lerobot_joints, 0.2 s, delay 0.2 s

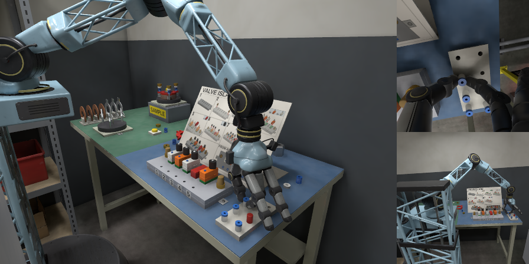R joints 28 63 -42 88 50 47 9, 495 -620 39, -1 -5 -100, -13 -99 5, 10, tips 0 -20 175, 30 115 165, 0 14 178, -30 119 161. Torso joints 594. Base. Camera 64 -1007 443, 54 77 -35, 82 -57 0
{"j1.pos": 27.8, "j2.pos": 62.8, "j3.pos": -41.6, "j4.pos": 88.0, "j5.pos": 50.3, "j6.pos": 46.7, "j7.pos": 9.4, "grip.pos": 7, "thumb_x.pos": 0.0, "thumb_y.pos": -19.7, "thumb_z.pos": 175.3, "index_x.pos": 30.3, "index_y.pos": 115.4, "index_z.pos": 164.9, "middle_x.pos": 0.0, "middle_y.pos": 13.8, "middle_z.pos": 177.8, "ring_x.pos": -30.3, "ring_y.pos": 119.2, "ring_z.pos": 161.5, "t1.pos": 594.5, "forward.pos": 0.0, "left.pos": 0.0, "turn_left.pos": 0.0}

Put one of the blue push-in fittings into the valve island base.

{"j1.pos": 26.4, "j2.pos": 58.1, "j3.pos": -43.1, "j4.pos": 92.5, "j5.pos": 48.8, "j6.pos": 47.2, "j7.pos": 8.4, "grip.pos": 0, "thumb_x.pos": 0.0, "thumb_y.pos": -9.8, "thumb_z.pos": 171.1, "index_x.pos": 30.3, "index_y.pos": 108.9, "index_z.pos": 169.5, "middle_x.pos": 0.0, "middle_y.pos": -2.1, "middle_z.pos": 171.4, "ring_x.pos": -30.3, "ring_y.pos": 106.3, "ring_z.pos": 170.0, "t1.pos": 594.2, "forward.pos": 0.2, "left.pos": 0.0, "turn_left.pos": 0.0}
